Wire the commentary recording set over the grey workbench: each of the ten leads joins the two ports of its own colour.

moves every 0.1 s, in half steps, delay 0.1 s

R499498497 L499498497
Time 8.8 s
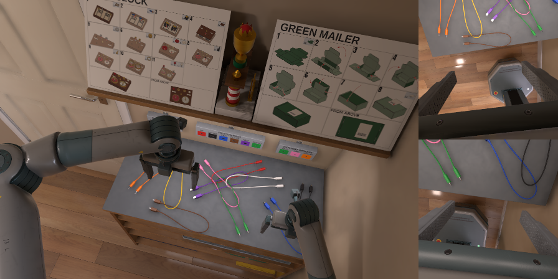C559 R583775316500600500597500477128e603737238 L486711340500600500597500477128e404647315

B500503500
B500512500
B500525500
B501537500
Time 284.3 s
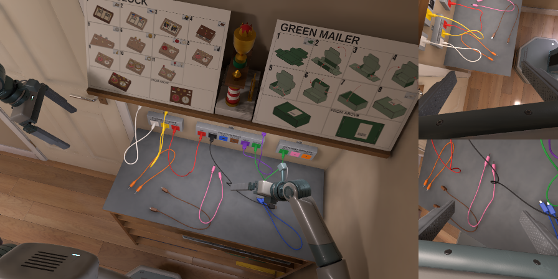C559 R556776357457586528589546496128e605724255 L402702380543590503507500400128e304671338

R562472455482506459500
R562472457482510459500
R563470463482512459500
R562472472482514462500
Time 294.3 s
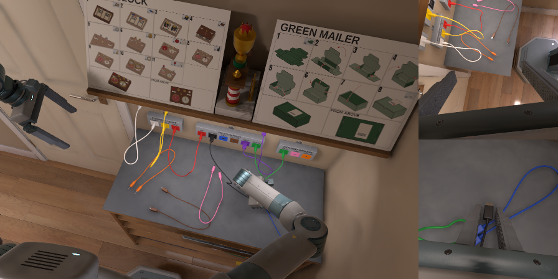C559 R591818357559580487479499402028e590724302 L402702380543590503507500400128e304670338

hold
hold
R499498497
hold
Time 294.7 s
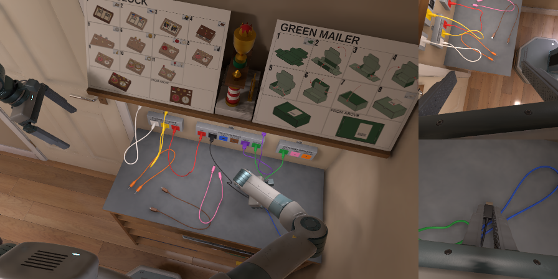C559 R591819357559580487479499402017e590724302 L402702380543590503507500400128e304670338

hold
hold
R499474494
R498450489
R493434471
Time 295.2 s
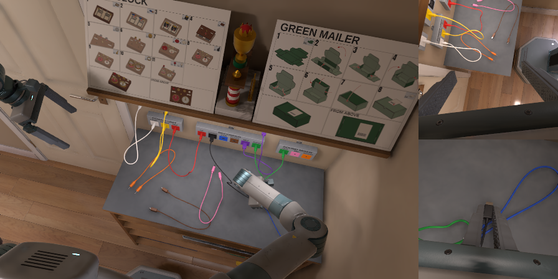C559 R591817357559580487479499402017e591723301 L402702380543590503507500400128e304670338

R488436449e527464470
R482442426
R476448417500498500500
R464446435500492500500
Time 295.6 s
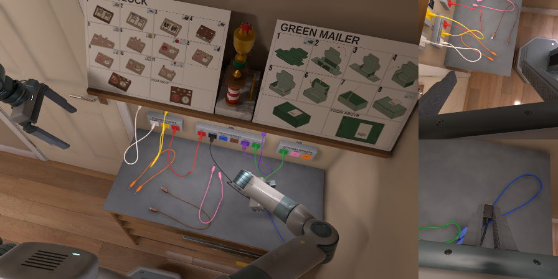C559 R588806348559580488480500402017e597717293 L402702380543590503507500400128e304671338

R450440464499484497500
R431432506501474496500
R414430539501464496500e476480554
R403434562502458497500e467476571
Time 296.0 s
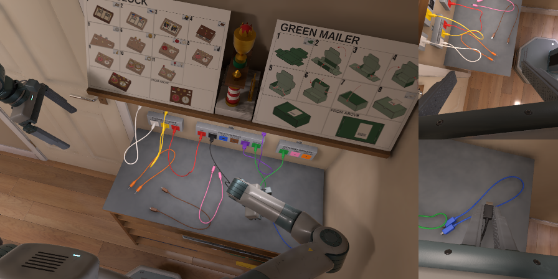C559 R579795343561579495491501400017e597714294 L402702380543590503507500400128e304671338

R397438571503456495500
R393444573503456495500
R389448575503458495500
R388450577502456497500e437468590
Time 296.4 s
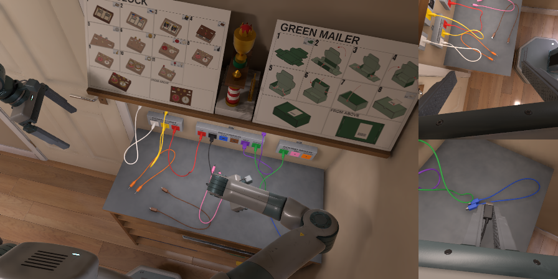C559 R561785356562577513518502402017e589711308 L402702380543590503507500400128e304671338

R388452577502456497500e435450589
R388452577502456497500e430444586
R388454577502456497500e427440581
R387456578504456498500e425436575
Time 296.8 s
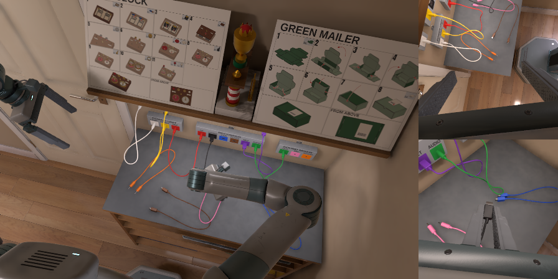C559 R541777370559575530543503410017e577702323 L402702380543590503507500400128e304670338

R389456580504456498500e428442565
R389456580504456498500e432454555
R388458581502456497500e436466549
R388458581503456495500e433468546
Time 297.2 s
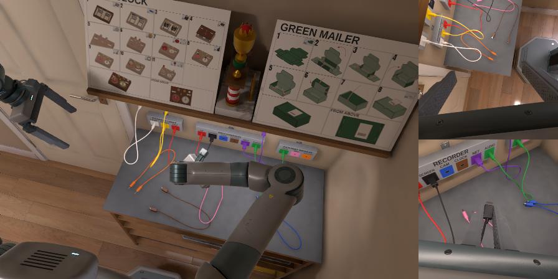C559 R522769384550574546565503424017e564693334 L401702380543590503507500400128e304670338

R388458584505456496500e437472540
R390458585505456496500e441472535
R392460586504456498500e447488529
R395460588504454498500
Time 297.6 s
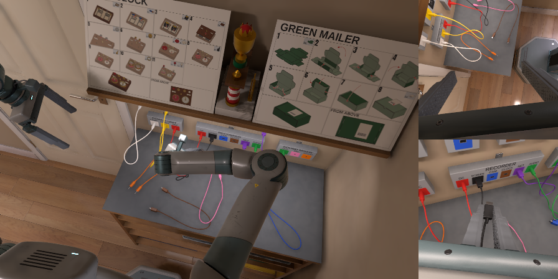C559 R502763399539571559583502444017e553688341 L401702380543590503507500400128e304670338

R400464592504456498500
R414468596504458498500
R431472599504462498500
R458478595504472498500e473494511
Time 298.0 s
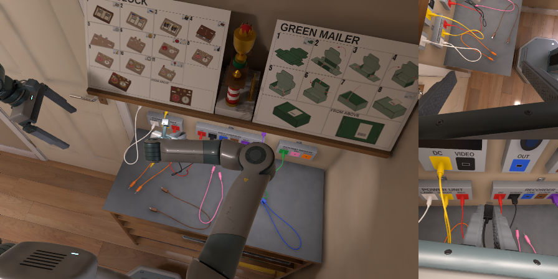C559 R485757416524570567594500467017e546687344 L401702380543590503507500400128e304670338

R480486583503482499500e480498508
R499492562e487502506
R508496539502496501500e496506502
R507498519
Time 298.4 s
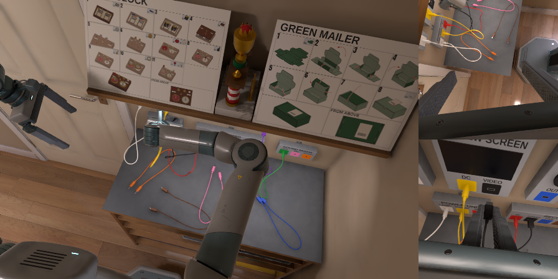C559 R480755430517569570597500477017e543686346 L401702380543590503507500400128e304670338

R506498506
hold
hold
hold
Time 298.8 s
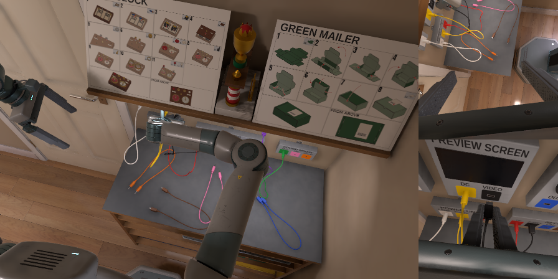C559 R481755432516569571597500477017e543686346 L401702380543590503507500400128e304670338

hold
hold
R505496496
hold
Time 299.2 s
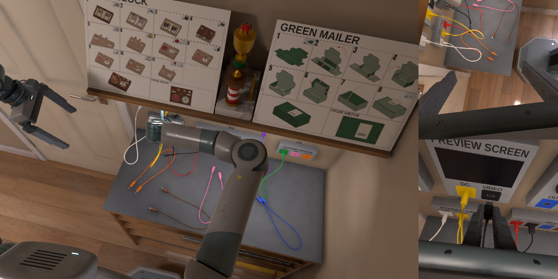C559 R481755432516569571597500477017e543686346 L401702380543590503507500400128e304670338

hold
hold
hold
hold
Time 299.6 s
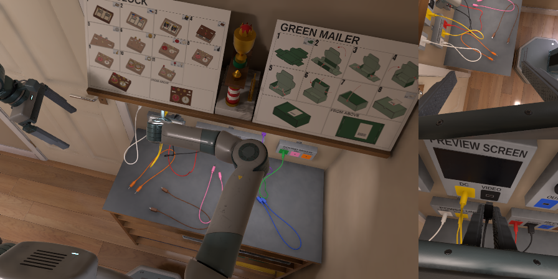C559 R482755432516569571597500477017e543686345 L401702380543590503507500400128e304670338

hold
hold
R503498502503500499500
R504500508506500499500
R506500513
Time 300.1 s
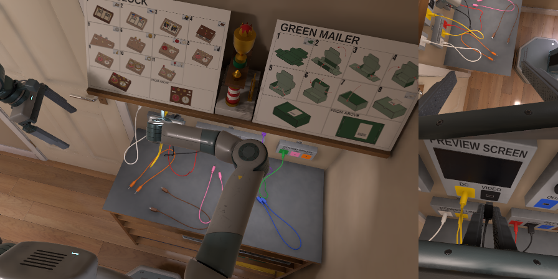C559 R482754432517568571597500477017e543687345 L401702380543590503507500400128e304670338

R504500515
R506498516
R506498516
R506498516503500499500
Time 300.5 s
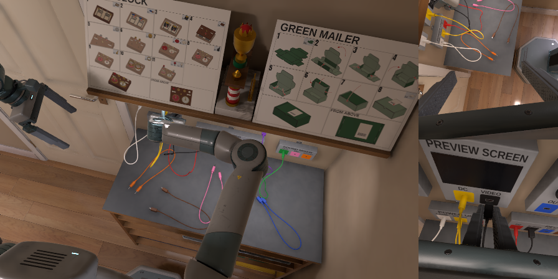C559 R482755435517567572597500477017e543688346 L401702380543590503507500400128e304670338

R505498518
R507498522504500501500
R509498526
R509498530506500499500
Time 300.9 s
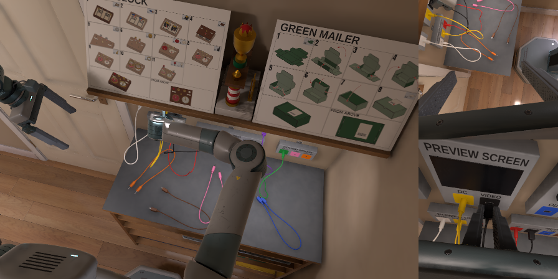C559 R483755437517567572597500477017e542688346 L401701380543590504507501400128e304670338

R510498531
hold
R509498523507500500500
hold
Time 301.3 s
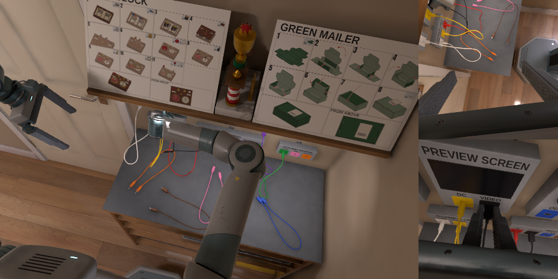C559 R483755438517568572597499477017e541689346 L401701379543590504507500400128e304670338

hold
hold
R506498513506500499500e497496501
R504498505504500501500
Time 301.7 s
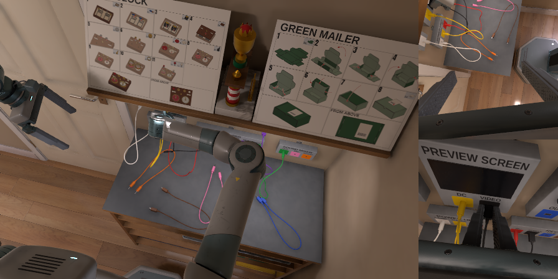C559 R483755438517567572597500477017e541689346 L401701380543590504507500400128e304670338

R501498498
R502498494502500501500
R500498493
hold
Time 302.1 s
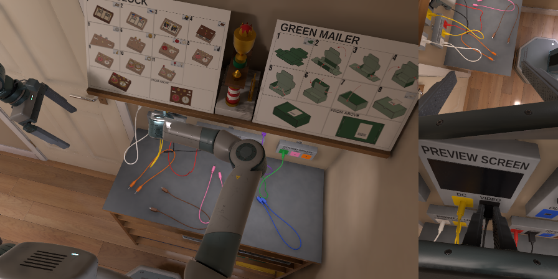C559 R483755438517567572597500477017e542688346 L401702381543590503507500400128e304670338

hold
hold
hold
R500498493500500500511
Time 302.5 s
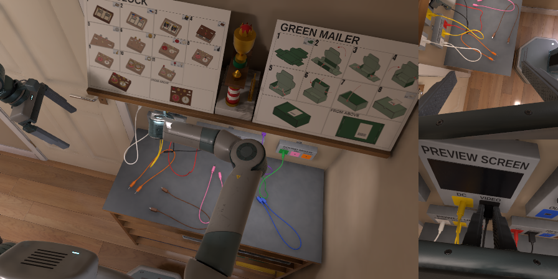C559 R483755438517567572597500477017e542688346 L401702381543590503507500400128e304670338

hold
hold
hold
R502496497
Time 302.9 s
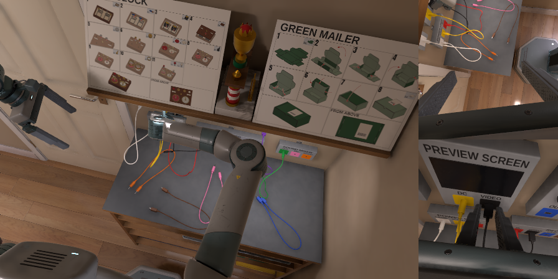C559 R483755437517567572597500477028e542688346 L401702380543590503507500400128e304670338

R497482479
R493466457
R489458430500498500500e517468490
R491462410500496500500e527470485
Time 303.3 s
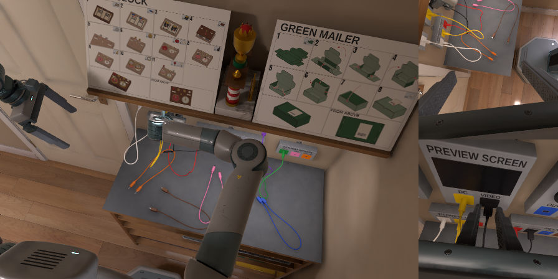C559 R482752433517567572597500477028e544685345 L401702381543590503507500400128e304670338

R499480393500492500500e542476477
R511502382497490501500e555490472
R530526380497488501500
R547546387497488501500
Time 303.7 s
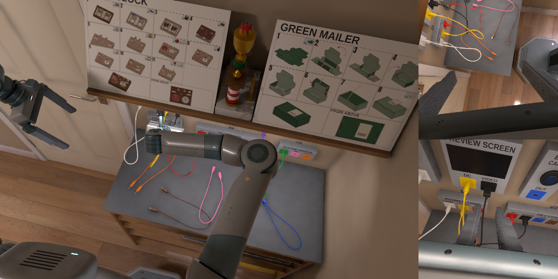C559 R482749415513567573598500482028e553682340 L401702380543590503507500400128e304670338

R564562398497486501500
R576574409497486501503e589544442
R583580423497486501500
R586586433496486499500
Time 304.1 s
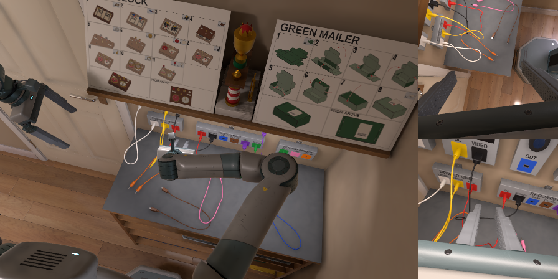C559 R492760398507568573600500491031e569689330 L402702380543590503507500400128e304670338

R592588446496486499500
R593592454497486501500e585552413 Le502502504
R594596464497486501500e576548411
R592598475497486501500e568546413
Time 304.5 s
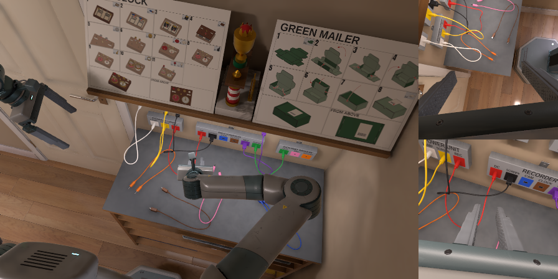C559 R508775389501569572600500499031e585698315 L401702380543590503507500400128e304671338

R589602485497486501500e555544421
R586602497498486499500e541542436
R576600512500488500500e526542455
R565596525498488499500e513540473
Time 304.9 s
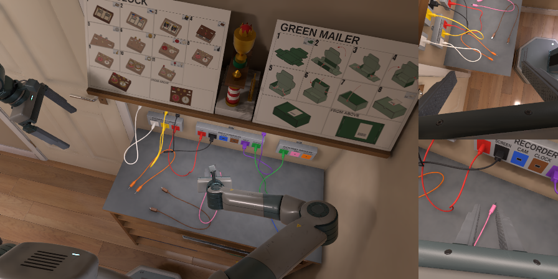C559 R523794387495570571600500508031e593706303 L402702380543590503507500400128e304671338

R549576528499490502500e500530493
R532554524e496520502
R514528514500496500500e492514509
hold
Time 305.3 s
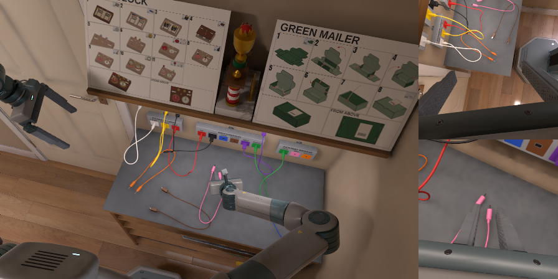C559 R532807392490571570599501513031e593710302 L402702380543590503507500400128e304671338

hold
hold
hold
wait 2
R498496499
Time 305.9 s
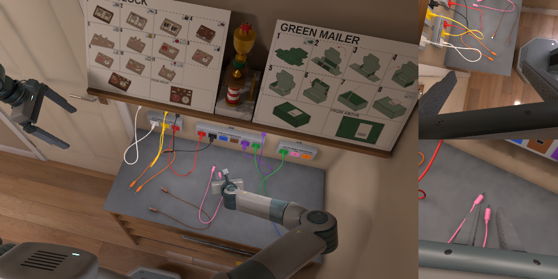C559 R532808392490571570599500514031e593711302 L402702380543590503507500400128e304671338

hold
hold
hold
R501514506
R502530511
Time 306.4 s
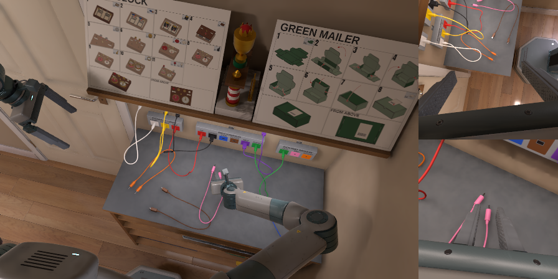C559 R532808393490571570599500514031e593711302 L402702380543590503507500400128e304671338

R503542514
R501544513
R499540509
R499534504
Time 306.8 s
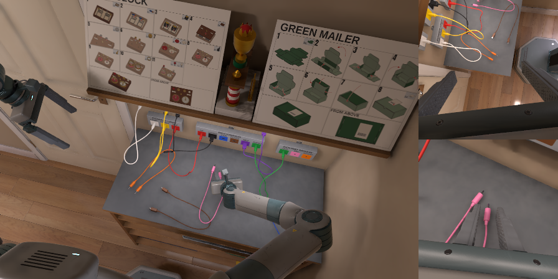C559 R532816396490571570599500514031e590717304 L402702380543590503507500400128e304671338

R502526501
R500518500
hold
hold
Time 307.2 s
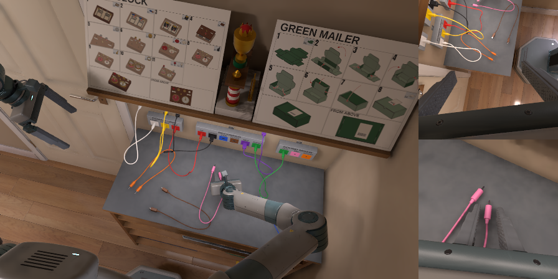C559 R532819396490571570599500514031e589720304 L402702380543590503507500400128e304671338

hold
R499502497500502500469
Re496494509
hold
hold
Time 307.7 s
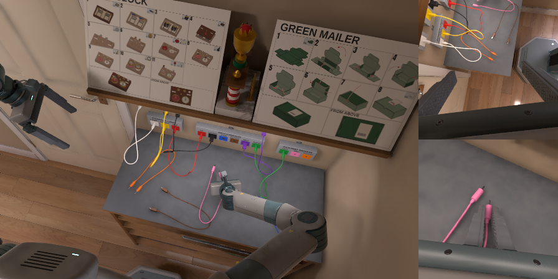C559 R532819396491570570599500513011e589719305 L401702380543590503507500400128e304671338

hold
hold
R501478496
R501454488
R504434469501502496500
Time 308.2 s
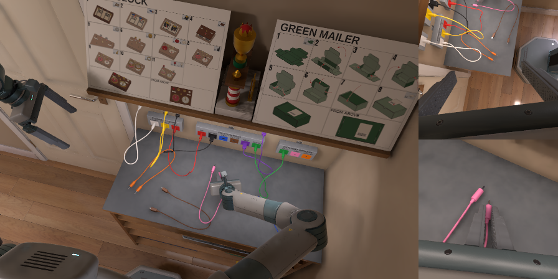C559 R532818395491571570599500513011e590717304 L402702380543590503507500400128e304671338

R509432443501504491500
R521440418504508486500
R537446402504512483500e537478441
R560454400505512482500
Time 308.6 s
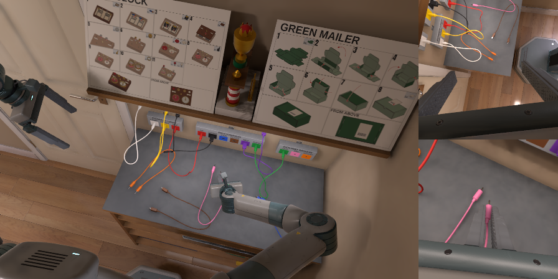C559 R534807385497570571599494510011e596712296 L401702380543590503507500400128e304671338

R580456406505512482500e545490405
R600462420503512481500e544492395
R612464433501514481500e540482397
R623466450501514481500e532474406
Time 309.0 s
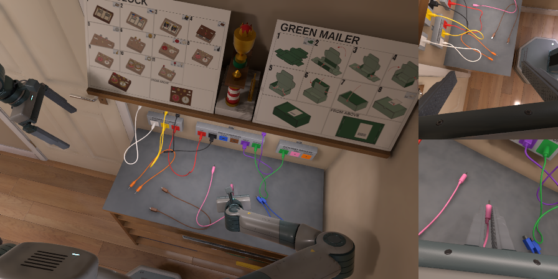C559 R551799368512568572598481501011e603710279 L402702380543590503507500400128e304671338

R628468463501514481500e524470417
R632472480499514480500
R633474495498514482500
R631478513498514482500
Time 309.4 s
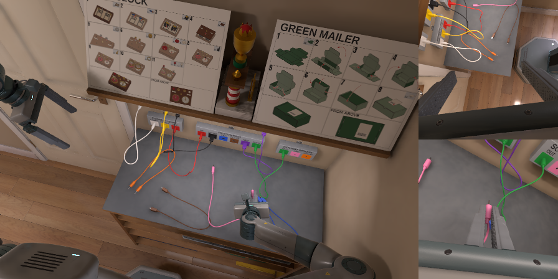C559 R571794364524566571596472495011e607705265 L402702380543590503507500400128e304671338

R631480528497514483500
R623480546497514483500
R615482562495514482500
R599486578495514482500
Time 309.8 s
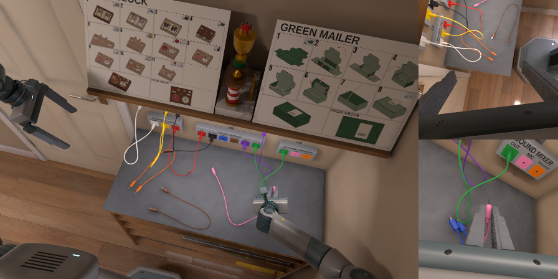C559 R593791370536565567592462488011e608703264 L402702380543590503507500400128e304671338

R586488591494514484500
R570490600493514486500
R555492602493512488500
R537494592497508491500
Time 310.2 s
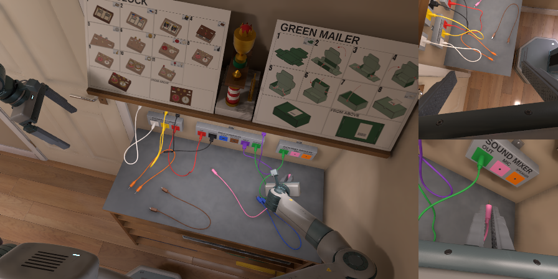C559 R608790386547564561587453482011e604702279 L402702380543590503507500400128e304671338

R524496579499504494500
R513498557499502497500e475500563
R507496536e482498541
R502496518
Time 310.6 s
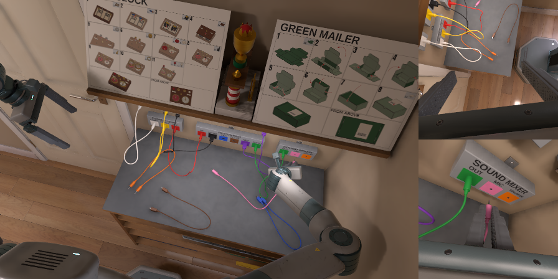C559 R613790399551563559585450480011e600702290 L402702380543590503507500400128e304671338

hold
hold
hold
R502498504504498498500
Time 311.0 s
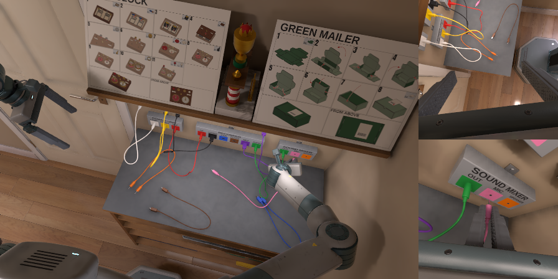C559 R613790401551563559585450480011e599703291 L402702380543590503507500400128e303670338

R503498509
R506498513504498498500
R504496515
R503496517
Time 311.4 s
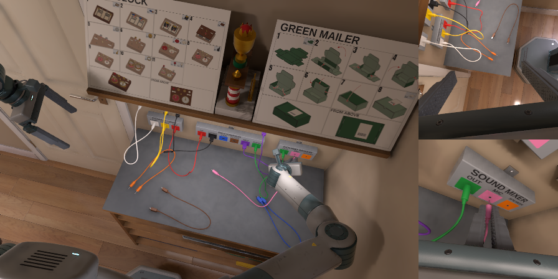C559 R614790403551562560584450480011e599704292 L402702380543590503507500400128e304670338

R503496517
R503498517
R504498519503498499500
R505496525
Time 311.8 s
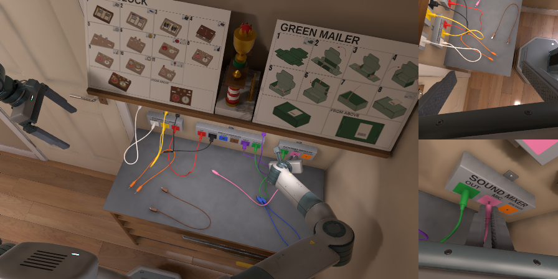C559 R615790405551562560584450480011e598704294 L402701380543590504507500400128e304670338

R507496526504498498500
R505494528
R507494529507498497500
R507494529
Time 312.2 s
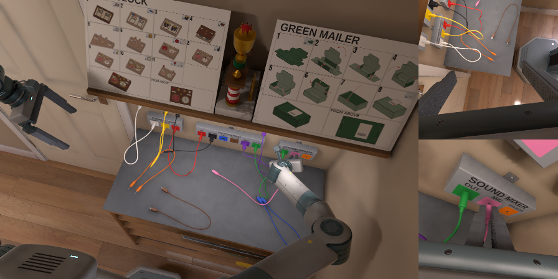C559 R615790406551562560584450481011e597704295 L402701380543590504507501400128e304670338

R507494529
hold
hold
R504496522508494498500
R503496517511492498500
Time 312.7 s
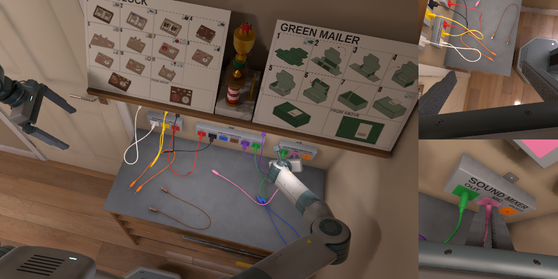C559 R615790406551562560584450480011e597705295 L401701380543590504507500400128e304670338

R504496522514492497500
R505496528e498510503
R503496524503498499500e491498520
R503494521494502501500
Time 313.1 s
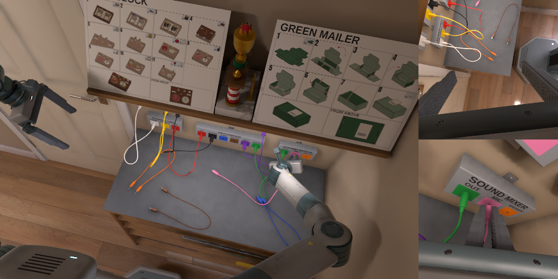C559 R615790406551560562584450480011e598705295 L401701379543590504507500400128e304671338

R504494527497500501500
R505496532504498501500
R504496529508494498500
R504496527508494498500
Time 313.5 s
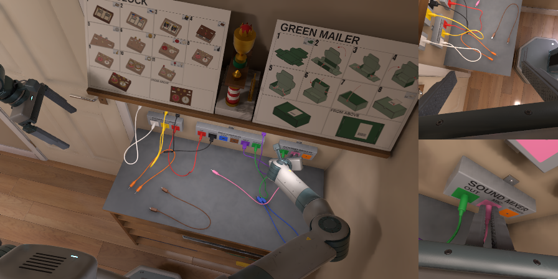C559 R615790407551562559584450480011e597704297 L401701380543590504507500400128e304671338

hold
hold
hold
R502496516506496499500
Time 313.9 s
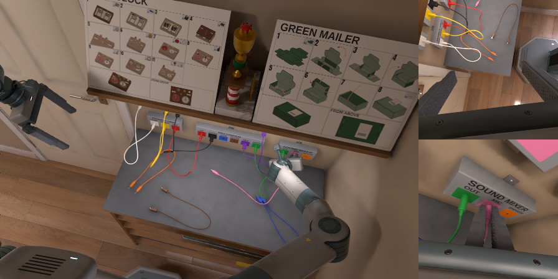C559 R615790407551562560584450481011e597704297 L401701380543590504507500400128e304671338

R500496507506498499500
R499494502503498499500
R497494498
R497494498
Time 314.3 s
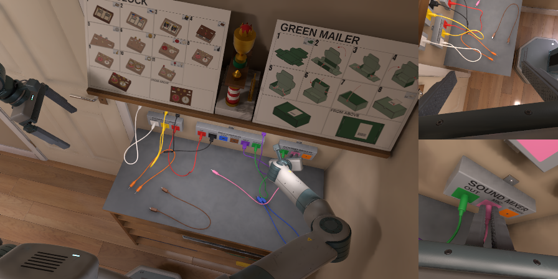C559 R615790407551562560584450480011e597704296 L402702381543590503508500400128e304671338

hold
hold
hold
hold
R497496498503498499519
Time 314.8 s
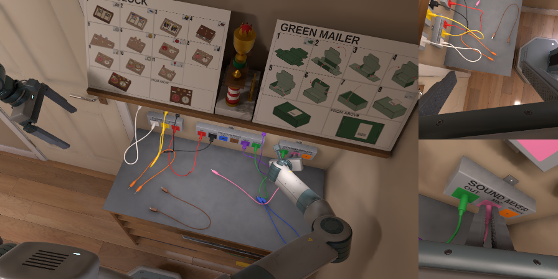C559 R615790407551562560584450480011e597704295 L402702380543590503507500400128e304671338

hold
R498498496500500500500
R499498497
R498496496
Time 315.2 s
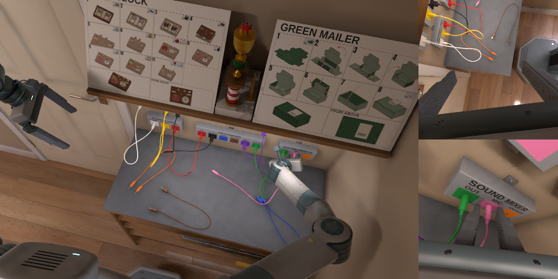C559 R615789407551561561584450481030e598704295 L402702380543590504507500400128e304671338

R487484479
R474468463
R461450443501496503500e525472449
R449442432501490506500e528466432 Le502502504
